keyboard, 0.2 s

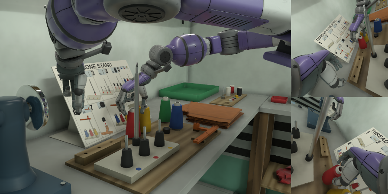R -41 249 909, 1 100 0, -97 1 -26, 49, tips 15 15 124, 24 78 125, 6 79 125, -10 40 66. L -178 178 684, 0 100 0, 26 0 -96, 35, tips 15 -22 124, 24 -72 125, 6 -72 125, -10 -40 66. Base. Camera 360, 0 21 98, 100 -1 0

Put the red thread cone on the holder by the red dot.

R> f7
